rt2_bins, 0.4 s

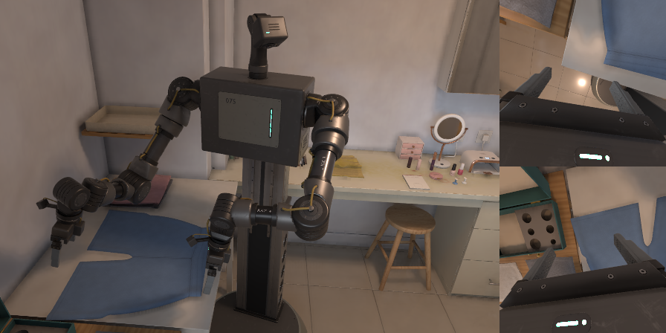R 584 -424 269, 9 -26 -96, -94 -33 0, 110. L 436 -15 166, 16 -19 -97, -94 -34 -8, 110. Base. Camera 1311 401 1062, -84 -28 -46, -33 94 3

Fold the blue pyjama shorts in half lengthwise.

0 128 128 128 128 128 128 0 90 80 118 110 135 124 0 128 128 128
